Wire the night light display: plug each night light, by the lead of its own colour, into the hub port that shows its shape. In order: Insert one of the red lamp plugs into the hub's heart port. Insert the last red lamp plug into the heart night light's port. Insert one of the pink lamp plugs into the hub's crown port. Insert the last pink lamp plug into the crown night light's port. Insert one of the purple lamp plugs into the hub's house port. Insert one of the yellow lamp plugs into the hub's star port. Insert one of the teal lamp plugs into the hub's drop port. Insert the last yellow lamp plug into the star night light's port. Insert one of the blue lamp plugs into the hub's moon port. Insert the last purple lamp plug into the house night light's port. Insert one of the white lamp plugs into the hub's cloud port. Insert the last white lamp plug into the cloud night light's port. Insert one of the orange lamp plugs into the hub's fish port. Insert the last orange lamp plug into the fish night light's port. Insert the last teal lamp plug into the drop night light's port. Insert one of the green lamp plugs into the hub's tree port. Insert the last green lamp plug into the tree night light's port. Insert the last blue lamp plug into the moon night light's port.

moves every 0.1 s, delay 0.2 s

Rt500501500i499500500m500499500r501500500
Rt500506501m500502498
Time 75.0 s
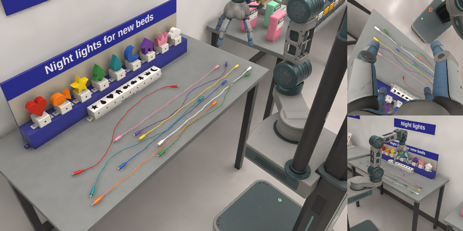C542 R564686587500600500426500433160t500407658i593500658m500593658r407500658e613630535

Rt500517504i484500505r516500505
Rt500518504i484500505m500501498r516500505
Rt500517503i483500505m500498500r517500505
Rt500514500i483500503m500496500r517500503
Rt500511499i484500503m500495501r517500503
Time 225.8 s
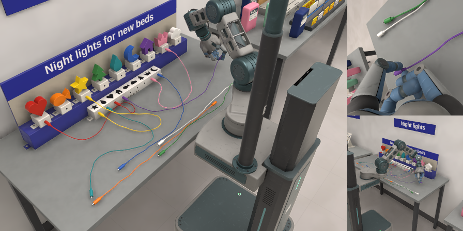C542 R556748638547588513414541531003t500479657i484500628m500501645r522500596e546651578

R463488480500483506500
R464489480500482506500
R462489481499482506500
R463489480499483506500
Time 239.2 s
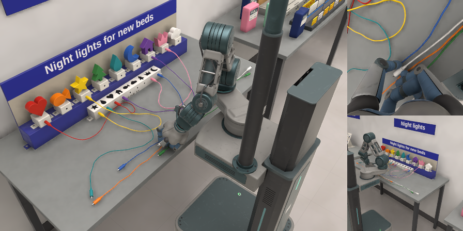C542 R488761496461588528566548442004t500475659i484500627m500498643r522500596e534641502

Rt500519489
hold
Rt500518489
hold
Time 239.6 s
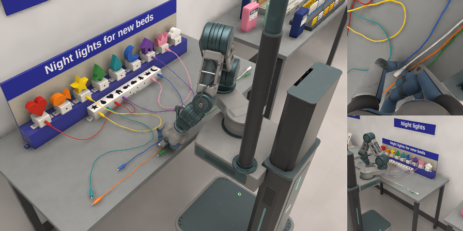C542 R488761496461588528565548442003t500478658i484500627m500499644r522500596e534641501

R501501500
R501496500t500518491
R500489501499501499500t500518493
R498480505499506499500
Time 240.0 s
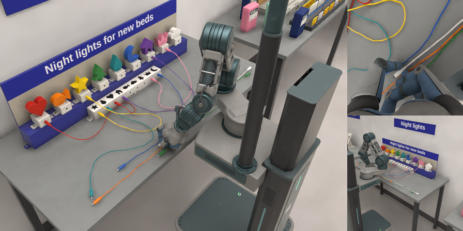C542 R488761496461588528566548442003t500478656i484500628m500500644r522500596e534641502

R496475512499511498500
R493477520498514498500
R491481526497516498500
R490485531497518498500
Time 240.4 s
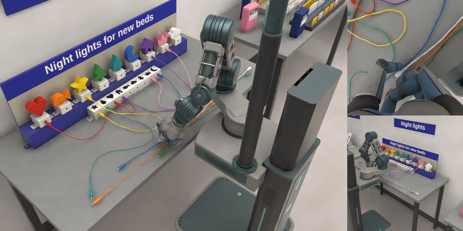C542 R488753498465589529562545436003t500481657i485500629m500502646r522500596e535637509

R490488532497518498500
R489491533497518498500
R489492534497518498500
R489493534496518499500
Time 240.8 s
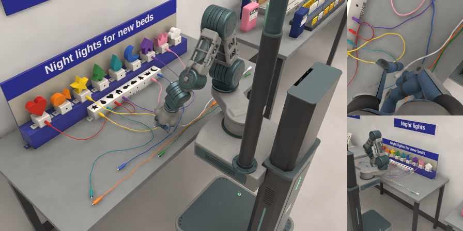C542 R484747511476592532545540420003t500481657i485500629m500503646r522500597e536634519

R490493534496518499500
R489493534497518499500
R489493535497517500500
R489493535497517500500
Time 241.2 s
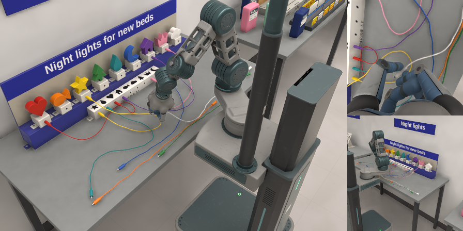C542 R480743526487594532522534409003t500481657i485500629m500503646r522500597e536633526

R490493535496518500500
R490494535496518500500
R490495535496518501500
R490496535497518501500
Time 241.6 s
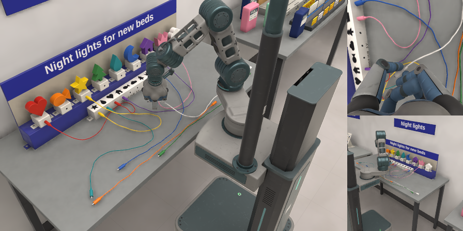C542 R476740541496596529497529404003t500481657i485500629m500503646r522500597e534634531

R490498536497517501500
R489503536497517502500
R490510532496518502500
R491520525496518502500
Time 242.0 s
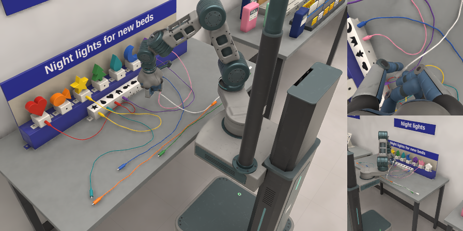C542 R472739556502597524471523407003t500481657i485500629m500503646r522500597e530636537

R490526518497517502500
R487525516498515503500
R483520515498513502500
R483514515498508501500e483516511
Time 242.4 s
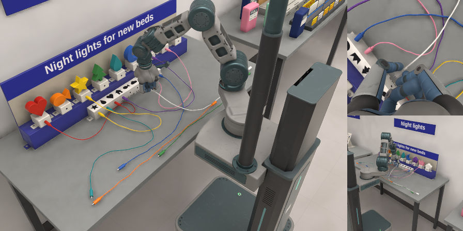C542 R469746568505598517447517417003t500481657i485500629m500503646r522500597e522641544

R485510513499503501500
R490506510500501501500
R494503505
R497501502
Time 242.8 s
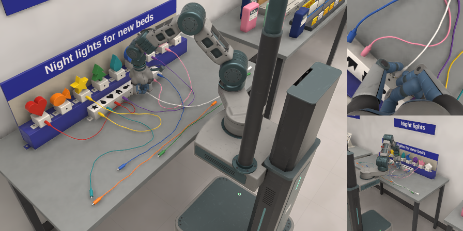C542 R462753574505599514436514424003t500481657i485500629m500503646r522500597e514647548

R499500501
hold
hold
hold
